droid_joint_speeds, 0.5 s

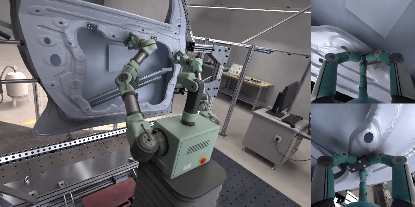R joints 88 45 -18 69 70 -73 78, 703 -502 1536, 100 1 -3, 2 -87 49, 32, tips 0 -25 133, 19 11 132, -21 12 133. L joints 116 -7 -54 54 45 -87 44, 696 -59 1646, 100 -6 0, 2 50 -87, 14, tips 0 16 132, 13 -7 133, -12 -7 133. Torso joints 473. Base. Camera -467 632 1775, 70 -60 -38, -59 -79 15

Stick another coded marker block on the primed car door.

[0.00, 0.00, 0.00, 0.00, 0.00, 0.00, 0.00, 0.88, 0.000, 0.000, 0.000, 0.000, 0.000, 0.000, 0.000, 0.000, 0.000, 0.00, 0.00, 0.00, 0.00, 0.00, 0.00, 0.00, 1.00, 0.000, -0.013, 0.002, -0.014, 0.007, 0.001, 0.011, 0.006, 0.001, 0.000, 0.000, 0.000, 0.000]
